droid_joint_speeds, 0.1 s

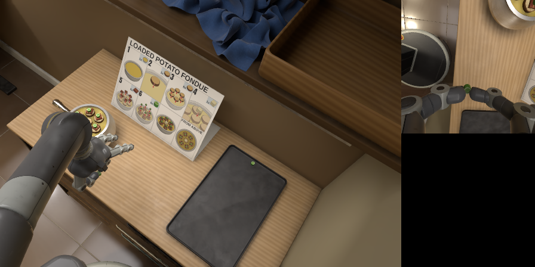R joints -42 -3 7 120 -22 70 11, 334 300 1004, 8 2 -100, 93 35 8, 5, tips 0 -16 158, 30 115 164, 0 12 160, -30 116 164. Torso joints 648. Base. Camera 285 -141 1923, 36 35 -87, 79 -61 8

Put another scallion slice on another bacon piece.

[-0.21, 0.52, 0.28, -0.60, -0.18, 0.13, 0.47, 0.99, 0.000, 0.000, 0.000, 0.000, 0.000, 0.000, 0.000, 0.000, 0.000, 0.000, 0.000, 0.000, 0.000, 0.000, 0.000, 0.00]
